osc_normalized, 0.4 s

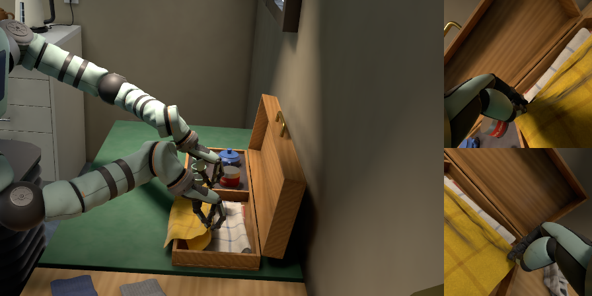R 649 -174 869, 12 -1 -99, 99 1 12, 0, tips 10 40 101, 17 35 103, 3 50 104. L 649 31 869, 12 -1 -99, -99 -1 -12, 0, tips 12 -37 103, 19 -45 106, 4 -48 104. Base. Camera 630 -1145 1483, 3 92 -40, 100 0 8

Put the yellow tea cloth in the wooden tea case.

[0.148, -0.001, -0.088, 0.010, -0.042, 0.001, 1.00, 0.000, 0.000, 0.000, 0.000, 0.000, 0.000, 0.000, 0.000, 0.000, 0.141, 0.001, -0.083, 0.007, -0.036, -0.012, 1.00, 0.000, 0.000, 0.000, 0.000, 0.000, 0.000, 0.000, 0.000, 0.000, 0.000, 0.000, 0.000]
